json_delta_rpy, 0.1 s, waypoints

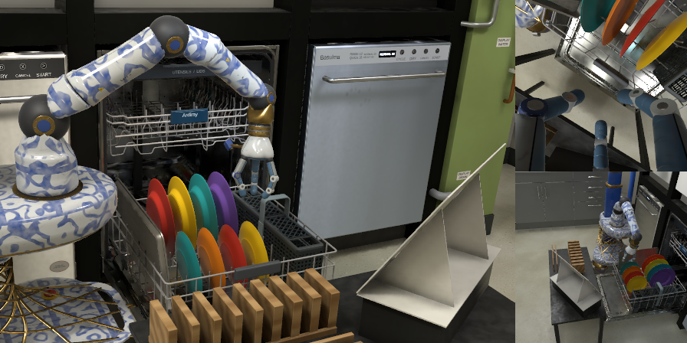R 580 -61 574, -13 -20 -97, 99 4 -14, 49, tips 0 -33 146, 28 16 147, -28 16 147. Base. Camera -203 -1510 1264, 45 82 -36, 89 -46 6

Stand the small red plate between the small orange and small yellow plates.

{"done": true}
